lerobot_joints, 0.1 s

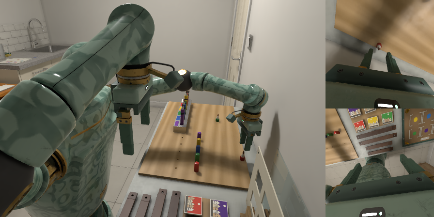R joints 157 40 -88 106 -95 140 -158, 378 -164 341, 0 0 -100, 0 -100 0, 110. L joints 123 20 -113 51 145 -103 74, 694 216 88, 0 0 -100, -25 97 0, 38. Torso joints 162. Base. Camera 512 -542 590, -18 88 -43, 98 20 -1
{"right_j1.pos": 157.3, "right_j2.pos": 39.5, "right_j3.pos": -87.6, "right_j4.pos": 106.4, "right_j5.pos": -95.5, "right_j6.pos": 140.1, "right_j7.pos": -157.6, "right_grip.pos": 100, "left_j1.pos": 123.1, "left_j2.pos": 19.9, "left_j3.pos": -113.3, "left_j4.pos": 50.6, "left_j5.pos": 144.9, "left_j6.pos": -103.4, "left_j7.pos": 73.6, "left_grip.pos": 34, "t1.pos": 161.5, "forward.pos": 0.0, "left.pos": 0.0, "turn_left.pos": 0.0}

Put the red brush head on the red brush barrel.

{"right_j1.pos": 157.3, "right_j2.pos": 39.5, "right_j3.pos": -87.6, "right_j4.pos": 106.4, "right_j5.pos": -95.5, "right_j6.pos": 140.1, "right_j7.pos": -157.6, "right_grip.pos": 100, "left_j1.pos": 122.7, "left_j2.pos": 19.5, "left_j3.pos": -113.4, "left_j4.pos": 49.8, "left_j5.pos": 144.9, "left_j6.pos": -103.2, "left_j7.pos": 74.2, "left_grip.pos": 34, "t1.pos": 161.6, "forward.pos": 0.1, "left.pos": -0.2, "turn_left.pos": 0.0}
